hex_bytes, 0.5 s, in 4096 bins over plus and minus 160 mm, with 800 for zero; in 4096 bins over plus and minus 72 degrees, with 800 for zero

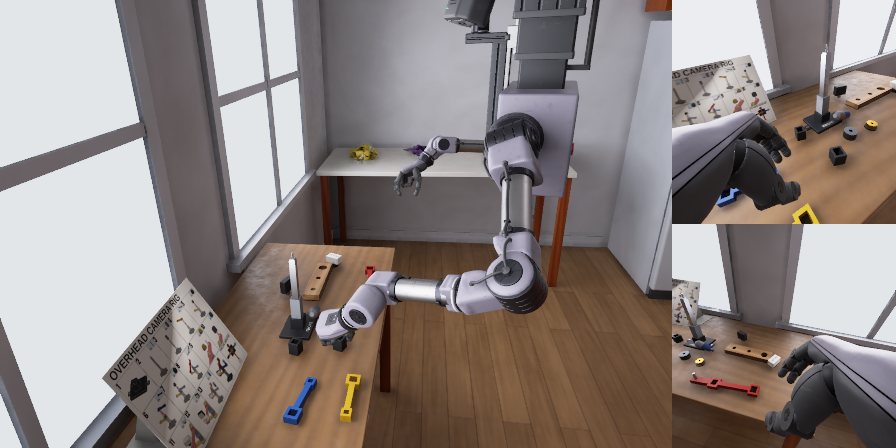R 254 598 1749, -13 88 -45, -96 0 27, 48, tips 15 16 124, 23 78 126, 5 79 125, -11 40 66, -27 38 59. L -24 731 1017, 16 89 42, 94 0 -35, 34, tips 15 -22 125, 23 -72 125, 5 -72 125, -11 -40 67, -27 -38 60. Base. Camera 897, -2 38 92, 100 5 0

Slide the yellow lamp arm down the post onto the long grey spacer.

80080080080080080080580080080080080080080080080080080080080080080044698DA8B86B7DE728A3D800800800800800800800800800800800800800800800800800800
